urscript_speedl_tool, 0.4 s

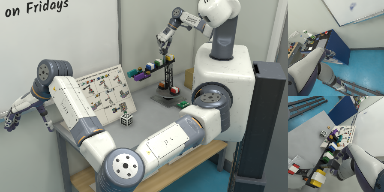R 124 684 1795, -8 97 24, -76 10 -65, 18, tips 14 24 124, 15 69 126, 6 45 63, -10 43 56, -22 42 51. L -332 557 813, 0 100 0, 98 0 -19, 96, tips 15 12 123, 21 -106 124, 4 -106 125, -13 -107 122, -28 -104 102. Base. Camera 1039, 1 48 87, 100 -1 0

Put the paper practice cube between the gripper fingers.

speedl(in_tool([0.000, 0.000, 0.000, 0.00, 0.00, 0.00]), a=5) # right
rq_move(142) # right
set_thumb([0.002, -0.040, 0.000]) # right
set_index([0.000, 0.039, 0.001]) # right
set_middle([0.000, -0.003, 0.025]) # right
set_ring([0.000, -0.004, 0.011]) # right
set_little([0.002, -0.006, 0.017]) # right
speedl(in_tool([0.000, 0.000, 0.000, 0.00, 0.00, 0.00]), a=5) # left
rq_move(0) # left
set_thumb([0.000, 0.000, 0.000]) # left
set_index([0.000, 0.000, 0.000]) # left
set_middle([0.000, 0.000, 0.000]) # left
set_ring([0.000, 0.000, 0.000]) # left
set_little([0.000, 0.000, 0.000]) # left
set_base([0.000, 0.000, 0.000])
